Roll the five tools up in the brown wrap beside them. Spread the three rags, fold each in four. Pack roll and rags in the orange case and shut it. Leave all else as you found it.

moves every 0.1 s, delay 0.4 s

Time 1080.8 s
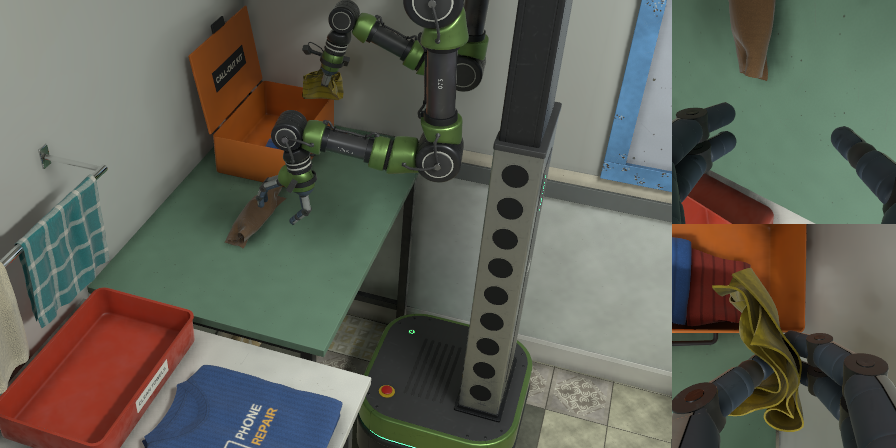C538 R498786802485577562520442579000t500490646i512507647m488507648e589758759 L471811673459590515584544469069t500544646i512457647m488457647e563757653

R475510523497510500500
R479512519497508499500
R485514513498505498500
R490516508498503498500
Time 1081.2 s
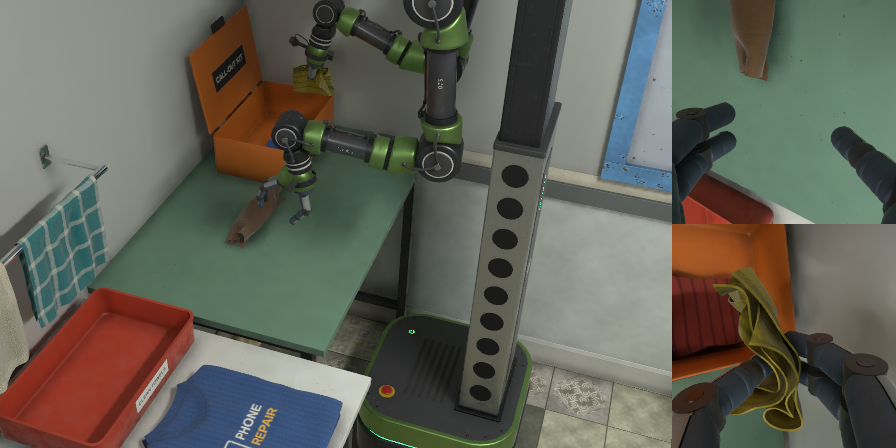C538 R489787812493579560532445577000t500490646i512507647m488507648e577756764 L471811673459590515584544469069t500544646i512457647m488457647e563757653

R494519504498501496500
R496523503498500495500
R498526502498500493500
R498527501497500493500
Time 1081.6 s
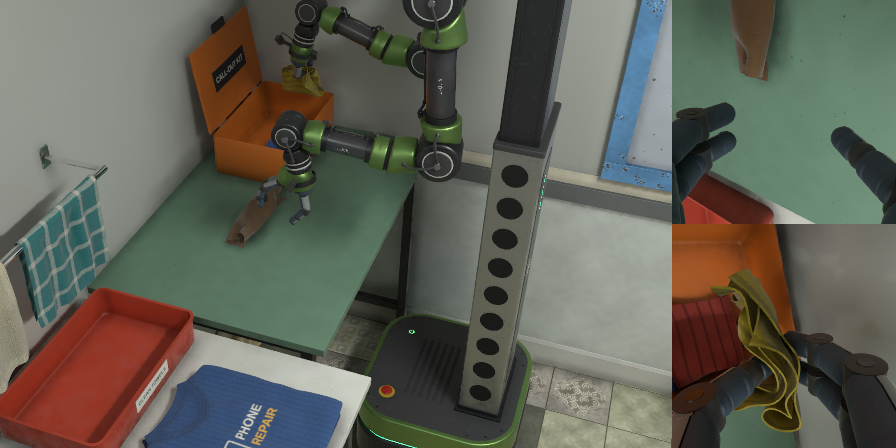C538 R481791819501582558540447575000t500490646i512507647m488507648e567754769 L471811673459590515584544469069t500544646i512457647m488457647e564757653

R500520500498500494500
hold
hold
R501500499
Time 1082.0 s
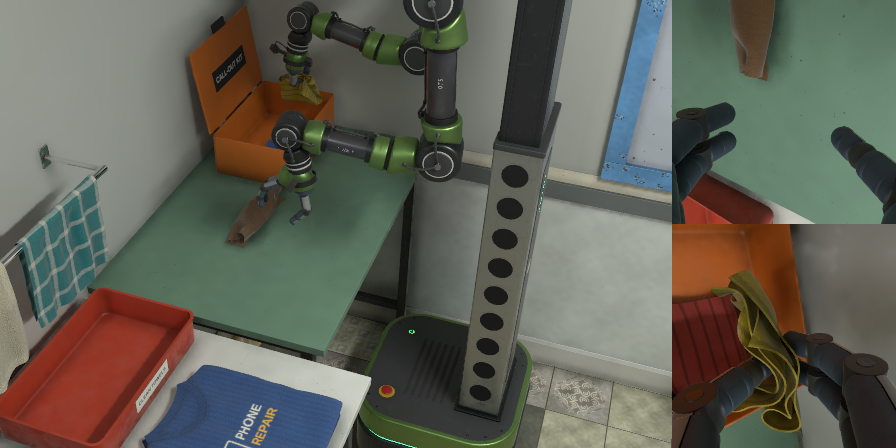C538 R479799821506583556537446576000t500490646i512507647m488507648e562752771 L471811673459590515584544469069t500544646i512457647m488457647e564757653

hold
hold
hold
R501499500
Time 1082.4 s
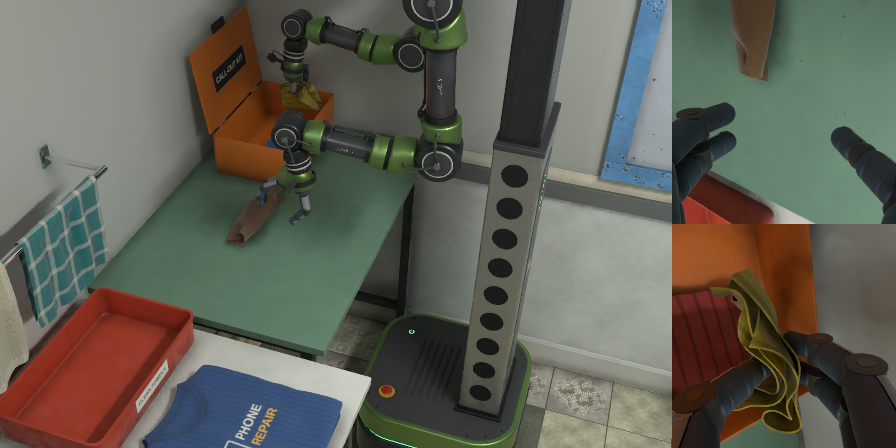C538 R479805821511583554534446577000t500490646i512507647m488507648e560751772 L471811673459590515584544469069t500544646i512457647m488457647e564757653

hold
hold
R501503501499501500500
R501506501499502499500
R501509502499503498500
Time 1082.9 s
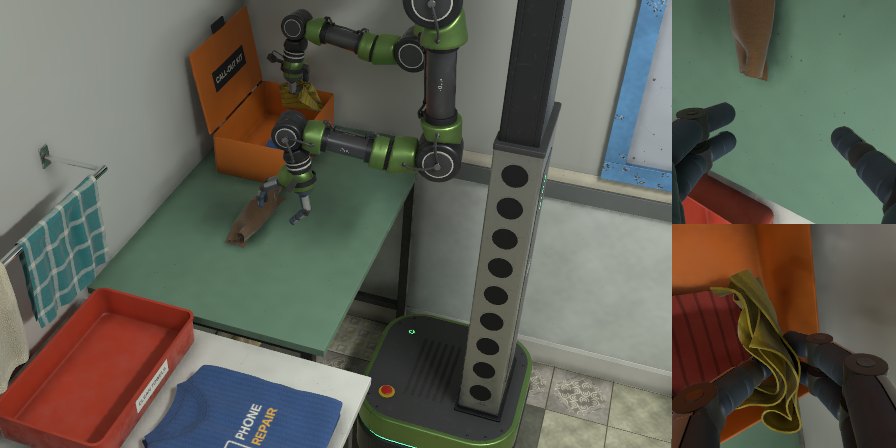C538 R479805821511583554534446577000t500490646i512507647m488507648e559751772 L471811673459590515584544469069t500544646i512457647m488457647e564757653

R501511501499503498500
R501511501499503498500
R501512501499502498500
R501512501499502498500
R501512500499502498500
